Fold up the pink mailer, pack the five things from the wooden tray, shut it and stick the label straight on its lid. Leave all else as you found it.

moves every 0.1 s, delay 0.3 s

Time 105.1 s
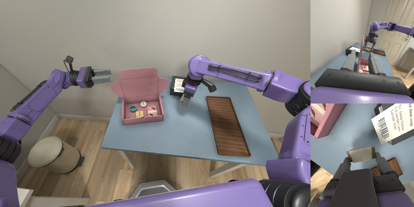C553 R538634357501600501538499593077e602566305 L447600367599501514514501401039e386593276 E492553

R428503496500474500500e446506523
R431508497500478501500e446507519
R444522498500483501500e454514514
R460536499501489501500e466521510
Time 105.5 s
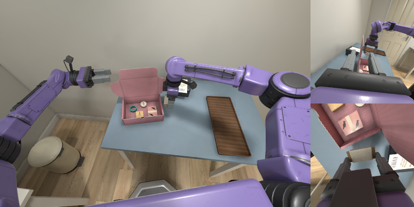C553 R515635355501600500504500600077e586568313 L447600367599501514514500401039e386593276 E492553

R478545500501494501500e478526505
R491546500e488526502
R498537501
R501527500500500500500
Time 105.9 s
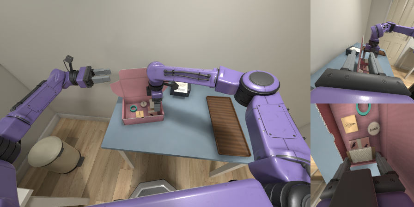C553 R499644355500600500488500599077e573573317 L447599367599501514514500401039e386592276 E492553

R501516500
R501507500500500500510
R501503500500500500507
hold
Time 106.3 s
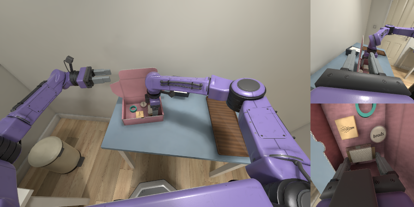C553 R498654355500600500487500599077e571579317 L447600367599501514514501401039e386593276 E492553

hold
R500500500
hold
hold
R500484500
